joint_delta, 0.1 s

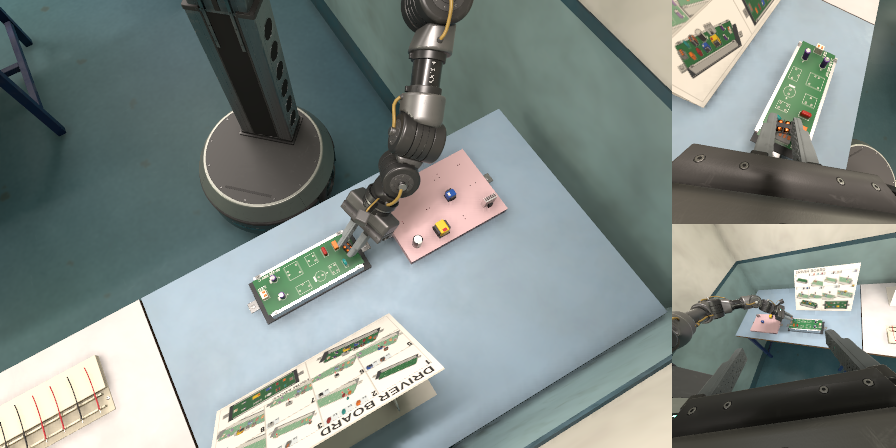R joints 154 18 -122 144 -5 -17 -26, 333 48 613, 28 78 -56, 92 -39 -9, 110. L joints 12 62 -35 76 -33 8 -135, 500 508 95, 55 -37 -75, -55 -83 0, 21. Torso joints 921. Camera 787 626 1037, -33 -16 -93, -26 96 -7

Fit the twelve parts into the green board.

R500500500500500500499500 L606463440410423552416479
